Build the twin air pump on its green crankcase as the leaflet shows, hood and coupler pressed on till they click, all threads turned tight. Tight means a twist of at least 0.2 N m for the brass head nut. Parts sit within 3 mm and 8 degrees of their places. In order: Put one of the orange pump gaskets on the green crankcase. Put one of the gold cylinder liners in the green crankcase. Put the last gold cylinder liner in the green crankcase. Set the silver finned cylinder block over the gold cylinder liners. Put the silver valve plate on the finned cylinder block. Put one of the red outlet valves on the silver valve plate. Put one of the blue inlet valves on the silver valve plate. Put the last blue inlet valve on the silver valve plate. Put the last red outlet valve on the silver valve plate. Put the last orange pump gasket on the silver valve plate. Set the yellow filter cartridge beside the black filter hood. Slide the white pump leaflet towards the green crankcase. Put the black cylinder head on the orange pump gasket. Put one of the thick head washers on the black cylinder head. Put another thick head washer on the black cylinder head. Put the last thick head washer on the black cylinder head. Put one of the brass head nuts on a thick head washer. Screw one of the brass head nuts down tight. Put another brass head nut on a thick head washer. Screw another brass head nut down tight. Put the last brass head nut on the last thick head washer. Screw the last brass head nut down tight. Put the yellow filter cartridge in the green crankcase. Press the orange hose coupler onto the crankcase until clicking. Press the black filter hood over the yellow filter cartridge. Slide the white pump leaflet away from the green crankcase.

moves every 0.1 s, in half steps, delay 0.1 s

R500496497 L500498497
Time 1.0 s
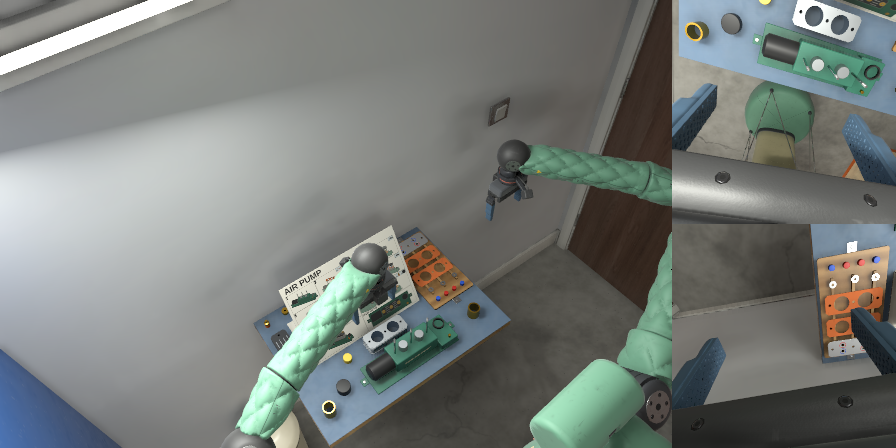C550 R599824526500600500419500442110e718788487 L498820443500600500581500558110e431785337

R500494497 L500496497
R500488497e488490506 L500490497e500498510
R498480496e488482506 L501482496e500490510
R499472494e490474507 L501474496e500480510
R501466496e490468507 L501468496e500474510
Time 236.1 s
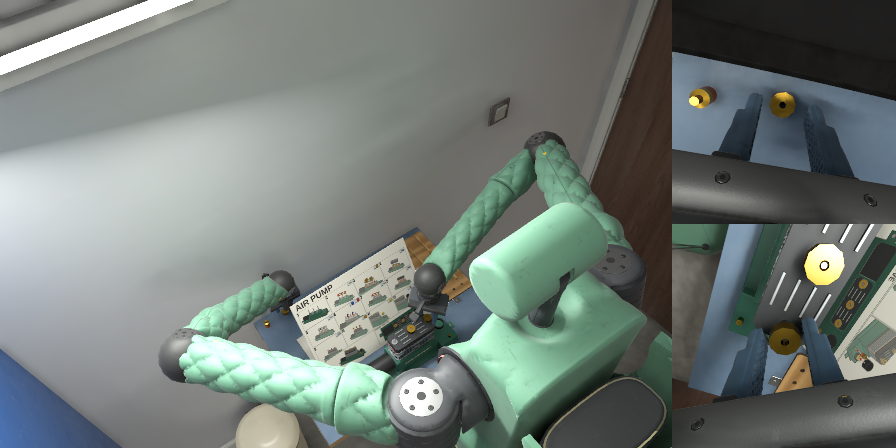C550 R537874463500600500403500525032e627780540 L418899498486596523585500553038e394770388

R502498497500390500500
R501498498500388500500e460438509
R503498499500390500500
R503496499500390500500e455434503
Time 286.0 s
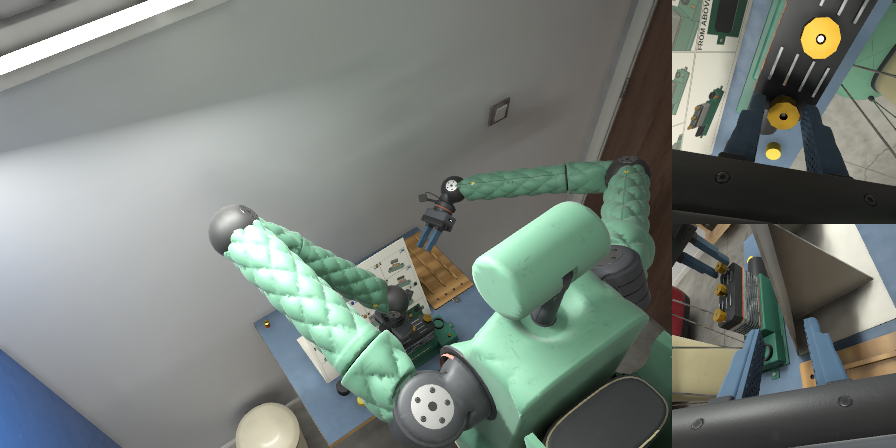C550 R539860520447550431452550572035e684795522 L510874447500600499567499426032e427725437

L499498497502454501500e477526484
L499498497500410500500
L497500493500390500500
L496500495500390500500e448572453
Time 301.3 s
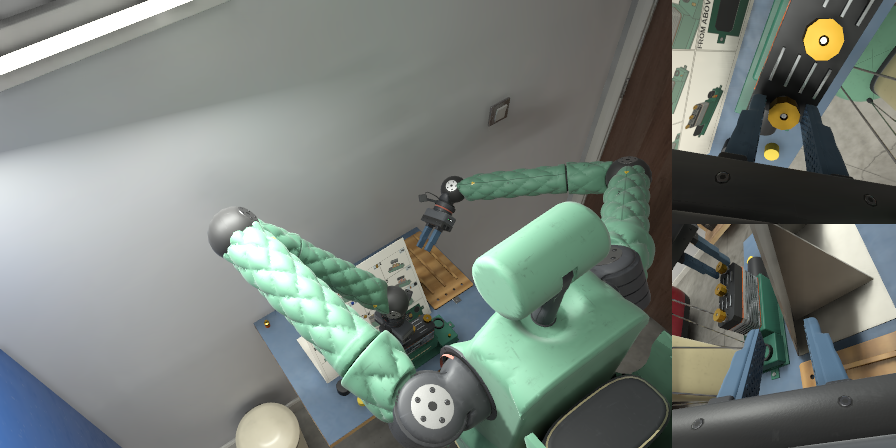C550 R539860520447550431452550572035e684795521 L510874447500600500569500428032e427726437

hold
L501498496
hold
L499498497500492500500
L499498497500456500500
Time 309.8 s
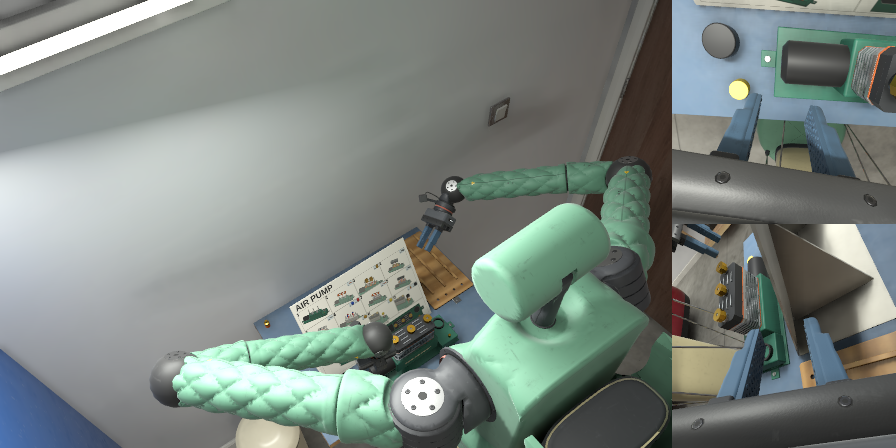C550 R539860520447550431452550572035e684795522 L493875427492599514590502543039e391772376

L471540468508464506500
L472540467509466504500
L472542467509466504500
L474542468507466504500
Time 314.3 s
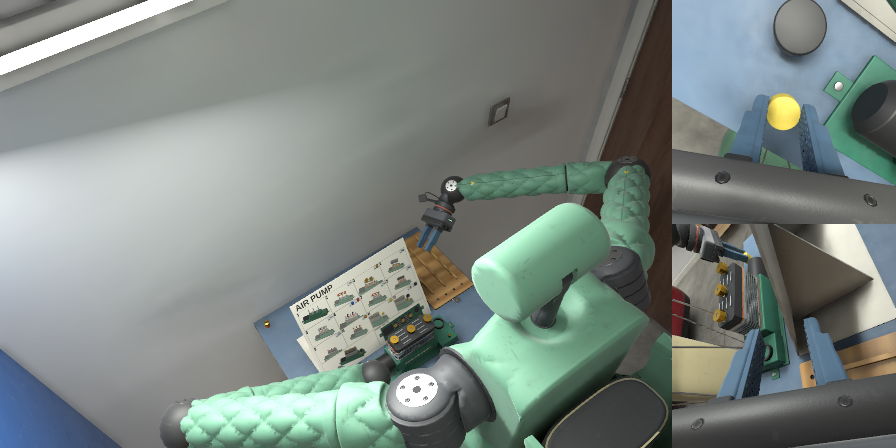C550 R539860520448550431452550572035e683795522 L483899416478596516560500580027e393793358

L542428538500474500500e511502565
L552424545500466500500e519510583
L556420550500464500500
L559420549500464500500
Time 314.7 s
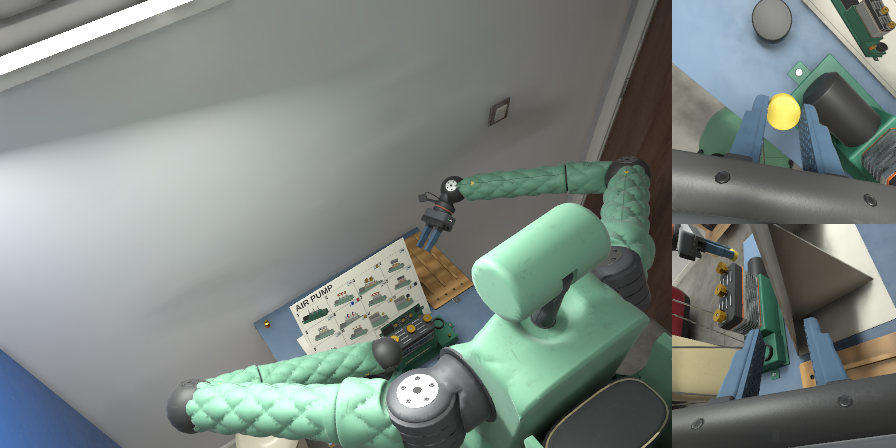C550 R539860520448550431452550572035e683795522 L491883424475596512543500590027e394793369

L557420548500464500500
L557420548500462500500
L559424549502462501500
L562432551502462501500e544490609
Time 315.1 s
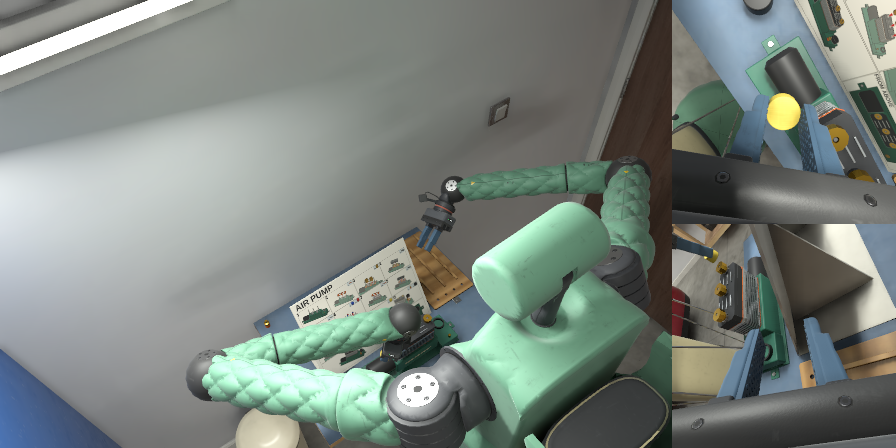C550 R539860520448550431452550572035e683795522 L504867435473596504517500598027e401796388

L567440557500462500500e548444636
L570450561500462500500e554412645
L573462564500462500500e561426628
L577474564500462500500e569450612
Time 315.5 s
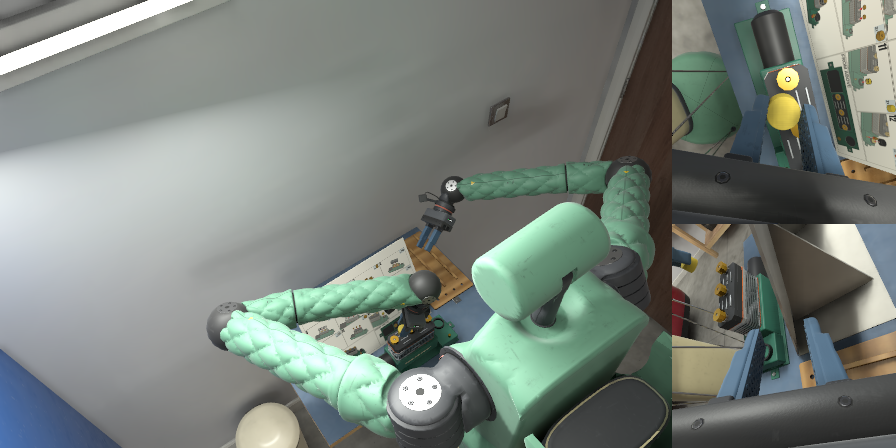C550 R539860521448550431452550572035e683795522 L518855448472596497489500599027e412787415

L579484565501462498500e574466598
L578500567501464498500e572496580
L578516567501464498500
L571542560500468500500
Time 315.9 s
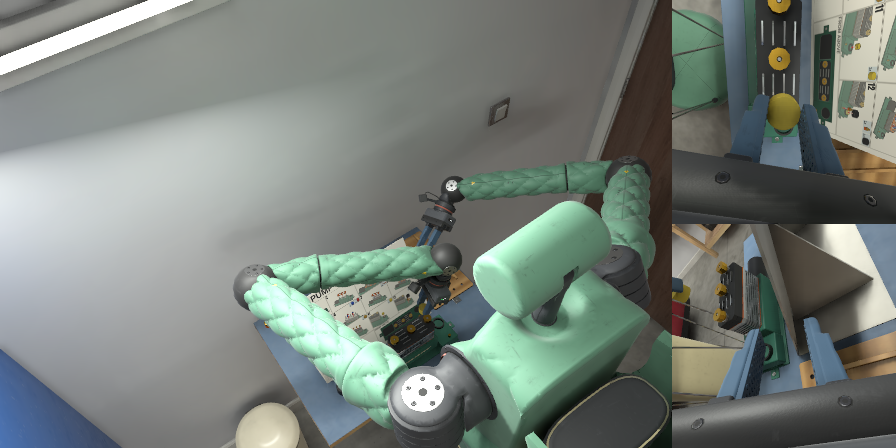C550 R539860520448550431452550572035e683795522 L535854463474596490463500593027e427780436

L559564549500474500500
L540588534501482498500
L522600517501490498500
L508604506
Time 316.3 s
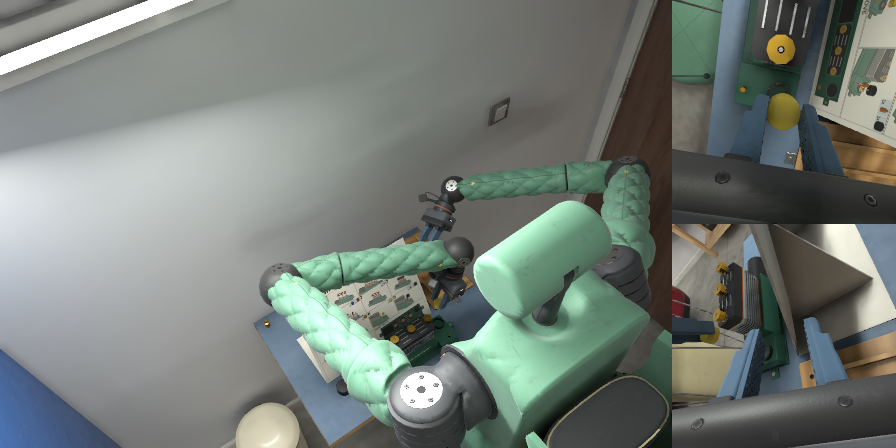C550 R539860521448550431452550572035e683795522 L546869473477596485447501585027e440792444

L501596498
L501580496
L499562497
L499540497
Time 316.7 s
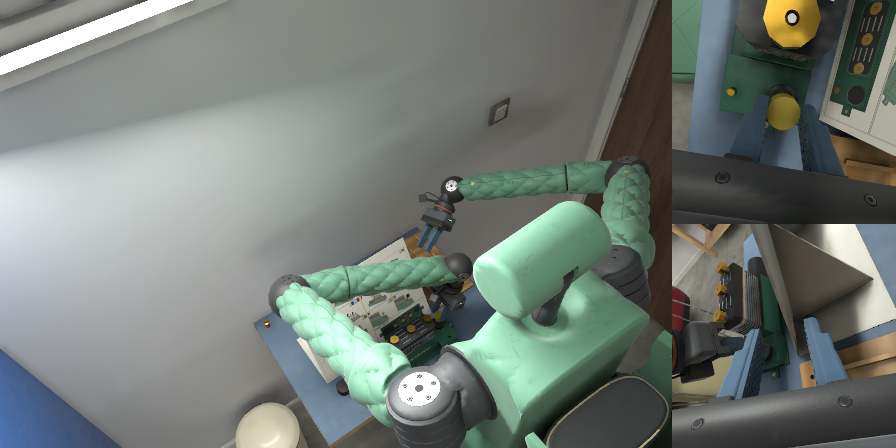C550 R539860520448550431452550572035e683795522 L546889473477596485447501585027e444804442

L499528497
L499512497
hold
hold
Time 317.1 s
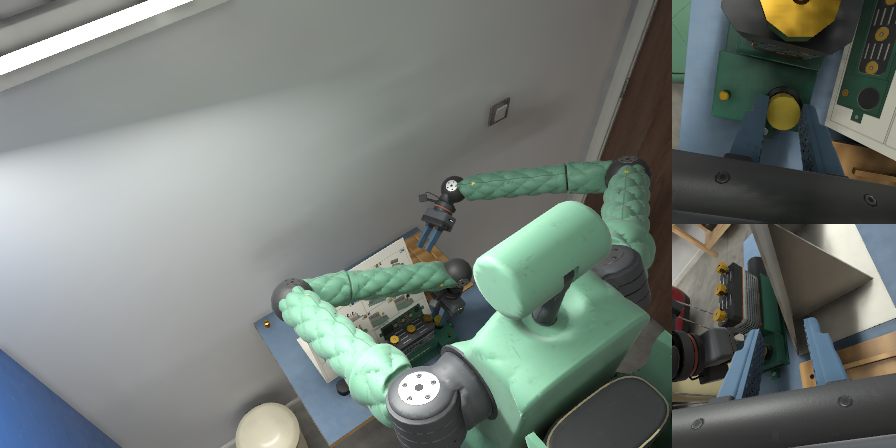C550 R539860520447550431452550572035e683795522 L546893473477596485447501585027e445806442

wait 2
L499502497
L499506497
L499508497
L501508498
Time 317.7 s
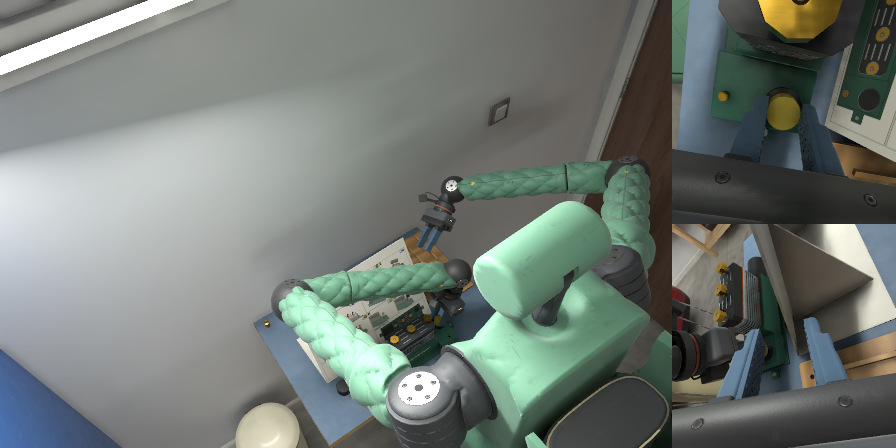C550 R539860520447550431452550572035e683795522 L546894473477596485447501585027e445806442

L499508497
L499506497
L499504497
hold
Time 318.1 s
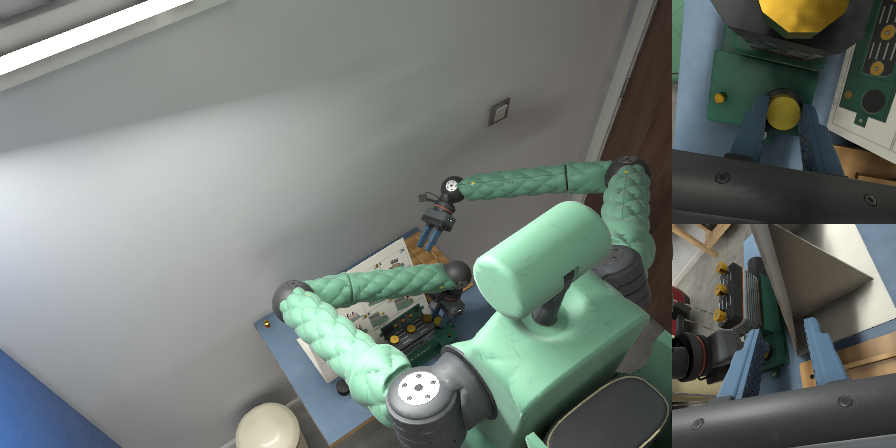C550 R539860520447550431452550572035e683795522 L546896473477596485447500585027e445807441

hold
L499498497500500500510
hold
hold
hold
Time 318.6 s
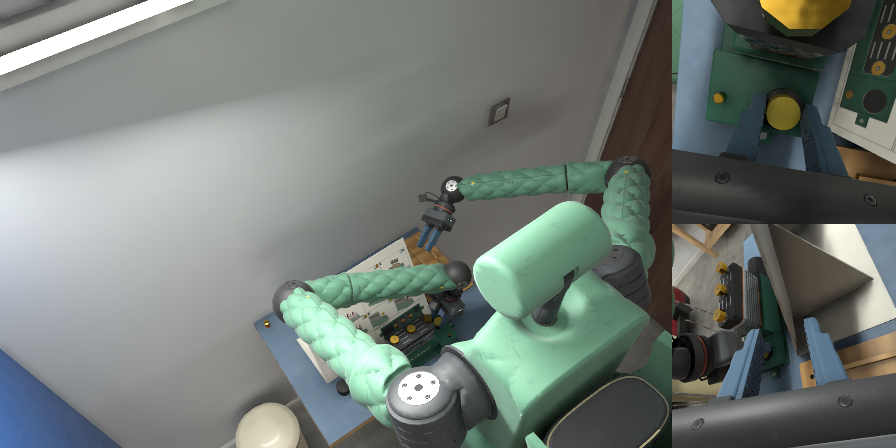C550 R539860520447550431452550572035e683795522 L546897473477596485447500585037e446807442

L499496497
L499486497
L499472497
L499454497
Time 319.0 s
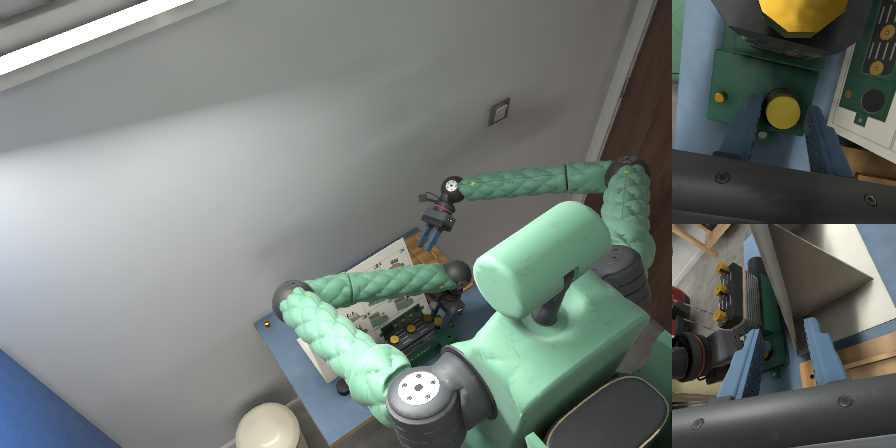C550 R539860520447550431452550572035e683795522 L546895473477596485447501585037e445807442

L498440499
L492424497
L485408497500504500497
L471402500500508500500
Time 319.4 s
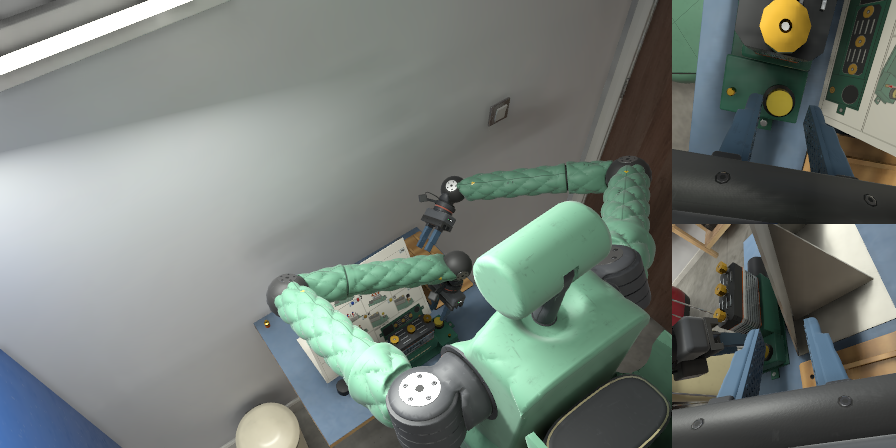C550 R539860520447550431452550572035e683795522 L545882473477596485447500585037e443801443

L456402501500512500500
L437414501500514500500
L423422504500518500497
L412432506500522500496
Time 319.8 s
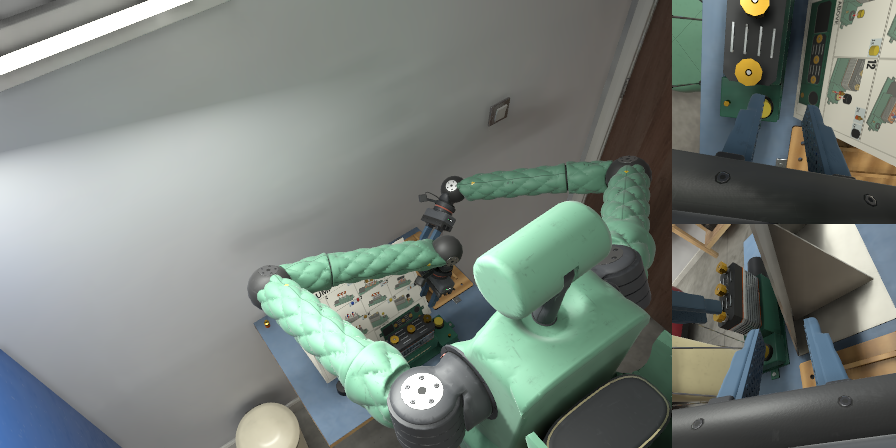C550 R539860520447550431452550572035e683795522 L535862474476596488455500590031e433788440

L406442507500524500500
L402448506499526502500
L400448505499526502497
L399448507500526500500
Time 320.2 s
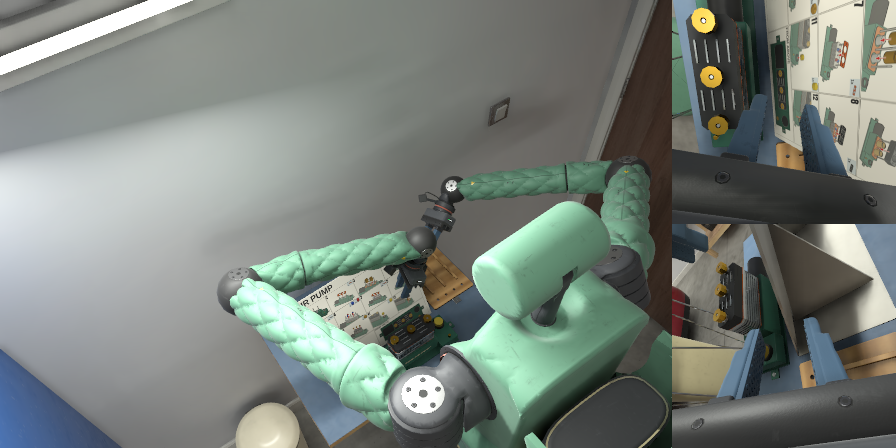C550 R539860520447550431452550572035e683795522 L515851476474596492472500596027e419774430

L402452506500524500497
L399456507502526501500e448448431
L397460506502526501500e453450430
L395464506500526500500
